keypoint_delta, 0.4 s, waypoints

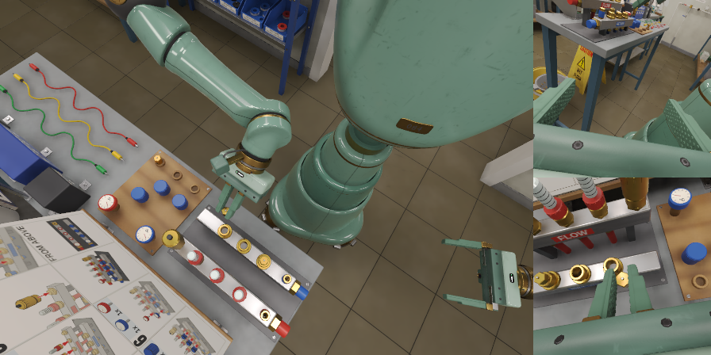R -55 560 156, -40 74 -54, -80 0 59, 15. L 451 619 41, -96 21 19, 18 -6 98, 110. Base. Camera 673, 5 92 38, 100 -6 0

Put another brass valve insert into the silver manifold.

R551489458488500509511500491 L500500500
